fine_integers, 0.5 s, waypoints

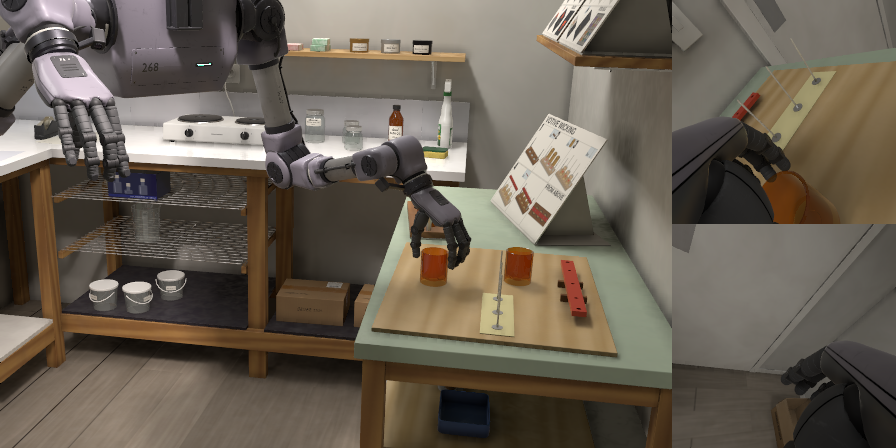R 483 -393 363, 0 0 -100, 100 0 0, 96, tips 15 -12 123, 26 105 124, 5 106 125, -16 106 122, -40 102 103. L 465 350 66, 0 0 -100, -99 -11 0, 74, tips 15 -3 124, 25 -92 126, 5 -91 125, -15 -92 122, -37 -90 109. Base. Camera 1398 -848 571, -69 67 -28, 69 72 2
48324,-39259,36281,22214,22212,-12,9600,1502,-1205,12306,2592,10542,12444,500,10633,12532,-1610,10618,12174,-3972,10202,10319,46548,34982,6584,23390,-20973,23,7385,1491,-253,12447,2461,-9200,12582,500,-9075,12543,-1477,-9151,12182,-3709,-9001,10873,0,0,0

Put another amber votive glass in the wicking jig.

48324,-39261,36286,22218,22210,-18,9600,1499,-1201,12307,2592,10539,12445,500,10631,12533,-1610,10615,12175,-3972,10200,10320,46550,34981,6604,23392,-20973,26,4485,1492,-1455,12451,2317,-7737,12583,500,-7792,12544,-1327,-7748,12183,-3420,-7704,10948,-15,22,1
